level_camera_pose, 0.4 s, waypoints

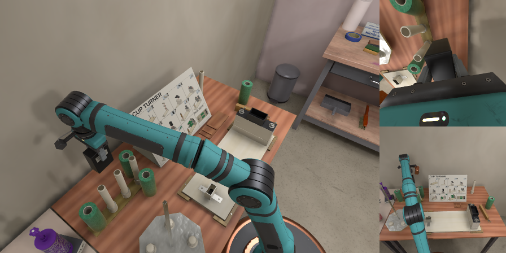R -320 702 475, 0 100 0, -84 0 54, 45. Base. Camera 948, 1 76 65, 100 -2 0
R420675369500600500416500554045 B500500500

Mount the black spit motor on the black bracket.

R446655380500600499410500544035
